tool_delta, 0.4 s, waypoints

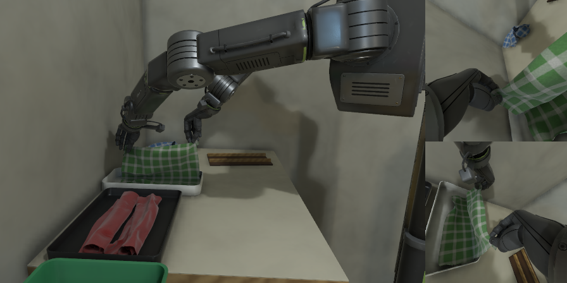R -57 227 951, -3 100 3, -76 -5 65, 0, tips 14 37 103, 17 48 106, 3 44 104, -11 41 103, -23 42 92. L -268 268 966, -31 95 9, 23 17 -96, 0, tips 14 -38 102, 18 -49 105, 4 -47 104, -11 -45 102, -23 -47 92. Base. Camera 373, 1 24 97, 100 -2 0

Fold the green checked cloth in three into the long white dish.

R510491518500500500500t501515493i499488495m501497499r500500500l500501500 L501516518500500500500t501489495i499510497m500502499r500499500l500500500 B500500500
